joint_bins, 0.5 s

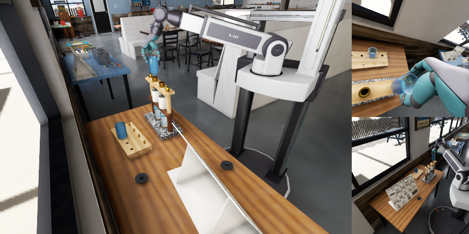R joints 53 106 85 -4 -82 6, 420 -484 407, -12 17 -98, 50 -84 -21, 50, tips 16 14 122, 24 79 123, 7 79 123, -8 29 65, -17 31 57. Torso joints 707. Base. Camera 1076 343 683, -59 -60 -53, -69 72 -4

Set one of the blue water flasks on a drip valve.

128 124 125 128 131 128 96 128 128 128 128 128 128 128 128 128 128 128 128 128 128 128 128 128 128 128
